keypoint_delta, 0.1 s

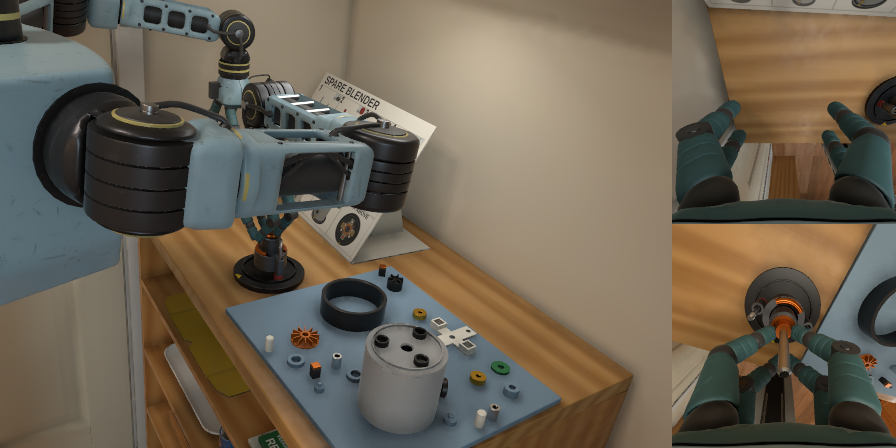R -73 478 930, 2 100 -1, 81 -2 -59, 12, tips 18 -14 130, 19 14 130, -19 5 130, -19 -5 131. L -171 417 1192, 0 100 -1, 52 -1 -85, 91, tips 18 53 131, 19 -54 131, -19 -53 131, -19 53 131. Base. Camera 577, 5 44 90, 99 -10 0

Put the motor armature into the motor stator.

R500513499510499494491499508t500514494i499476487m500477486r500525485 L500500500502500496497500504i500500500m500500500r500500500 B500500500
